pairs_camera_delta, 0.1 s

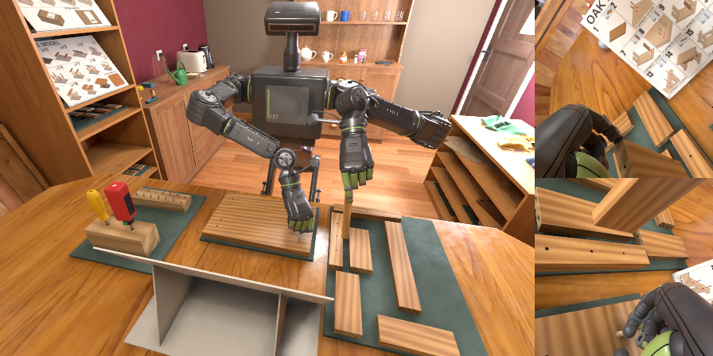R 95 157 809, -12 80 59, 50 56 -66, 4, tips 17 33 107, 18 60 106, 6 44 74, -10 40 66, -21 39 59. L 215 29 670, 21 83 51, 24 -55 80, 37, tips 14 -12 125, 15 -83 126, 6 -44 66, -10 -42 59, -22 -41 54. Base. Camera 1397, 0 -83 -56

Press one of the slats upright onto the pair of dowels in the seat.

R: position x=-2 y=-12 z=-3 rotation rx=+1.0 ry=-0.4 rz=+0.5 grip=+31 thumb thumb_x=-3 thumb_y=-19 thumb_z=+6 index index_x=-5 index_y=+35 index_z=+12 middle middle_x=+0 middle_y=-1 middle_z=+0 ring ring_x=+0 ring_y=+0 ring_z=+0 little little_x=+0 little_y=+0 little_z=+0 | L: position x=+0 y=+0 z=+0 grip=-16 thumb thumb_x=+1 thumb_y=-18 thumb_z=-2 index index_x=+1 index_y=+18 index_z=-2 middle middle_x=+0 middle_y=+0 middle_z=+0 ring ring_x=+0 ring_y=+0 ring_z=+0 little little_x=+0 little_y=+0 little_z=-1 | base forward=+0 left=+0 turn_left=+0.0
